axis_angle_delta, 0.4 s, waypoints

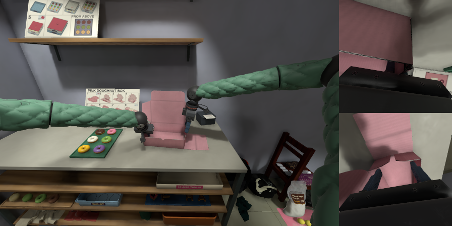R 713 -391 112, 7 13 -99, -86 51 0, 79. L 851 -178 24, 48 -28 -83, 50 86 0, 6. Base. Camera 148 -40 508, 84 -35 -42, -39 -92 0

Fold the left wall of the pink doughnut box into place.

right position: -0.1 0.0 0.0; rotation: 0.37 -0.92 -0.11 0.1
left position: 0.0 0.0 -0.6; rotation: -0.36 -0.93 -0.09 1.2; gripper: 0.7
base: 0.0 0.0 0.0
